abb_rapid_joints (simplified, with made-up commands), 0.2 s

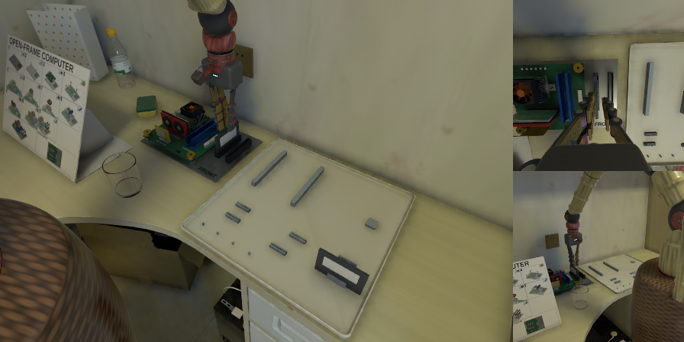R joints 10 36 33 72 0 38 8, 674 -117 884, 0 -1 -100, -32 -95 0, 15. Torso joints 313. Base. Camera -2 -407 1379, 70 21 -68, 29 -96 0
MoveAbsJ [10.3,36.3,33.3,71.7,-0.3,38.1,8.5], v10, fine, tool0;
g_MoveTo 15.0;
Set_torso [313.2];
Set_base [0.0,0.0,0.0];

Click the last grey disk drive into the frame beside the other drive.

MoveAbsJ [13.2,31.9,33.9,75.3,-0.2,38.9,-0.5], v300, fine, tool0;
g_MoveTo 19.0;
Set_base [0.1,0.0,0.0];
